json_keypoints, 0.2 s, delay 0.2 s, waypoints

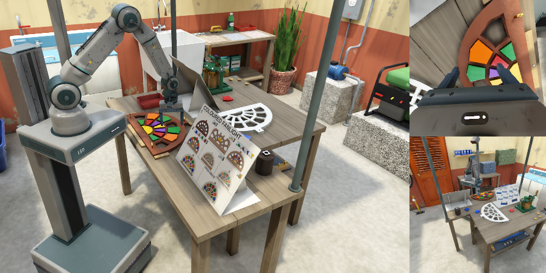R 297 400 98, 1 1 -100, -82 -57 -1, 89. Base. Camera 1063 -737 870, -38 76 -53, 88 47 3
{"arm": {"points": [296.6, 399.0, 218.4, 342.1, 431.0, 98.9, 252.6, 368.5, 98.0]}, "base": [0.0, 0.0, 0.000]}

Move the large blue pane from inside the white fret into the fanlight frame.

{"arm": {"points": [296.5, 400.0, 219.1, 342.2, 430.7, 99.3, 252.1, 369.2, 98.9]}, "base": [72.0, 7.0, 0.200]}
